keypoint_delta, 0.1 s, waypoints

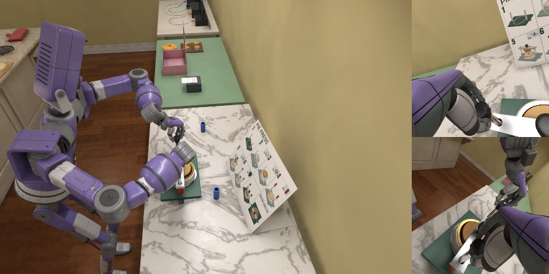R -128 889 798, 0 100 0, -27 0 96, 29, tips 15 25 124, 21 70 125, 4 70 125, -13 65 121. L -148 891 1007, 0 100 0, -74 0 -67, 30, tips 15 -24 124, 21 -69 125, 4 -69 125, -13 -65 122. Base. Camera 1920, -1 66 75, 100 1 0

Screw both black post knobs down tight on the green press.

R499501501496499512505500484t501507498i500495499m500498499r500500500 L501500499510501511487501490t501489497i499507498m501503499r500501500 B501500500
